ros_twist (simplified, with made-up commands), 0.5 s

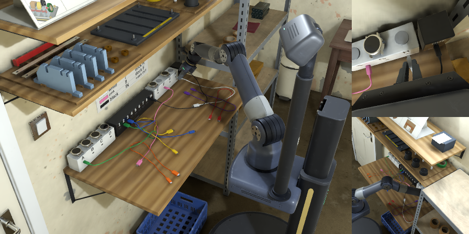R 665 -365 970, 48 0 -88, -2 -100 0, 12. Base. Camera -216 1256 2085, 39 -69 -60, -88 -48 -1

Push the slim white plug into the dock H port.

twist: {linear: {x: 0.026, y: -0.001, z: 0.002}, angular: {x: 0.00, y: 0.00, z: 0.00}}
gripper: {position: 0.000}
cmd_vel: {linear: {x: 0.000, y: 0.000}, angular: {z: -0.002}}
